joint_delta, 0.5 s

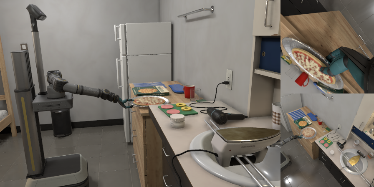R joints 84 92 72 93 -151 19 -116, 618 -274 11, 98 -13 17, 17 -2 -98, 12, tips 13 26 104, 18 50 105, 4 51 105. Torso joints 477. Base. Camera 264 -1919 493, 23 94 -24, 97 -25 -3

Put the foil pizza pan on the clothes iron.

R553486535564480510513488t501513496i499492497m500496498 B500500500
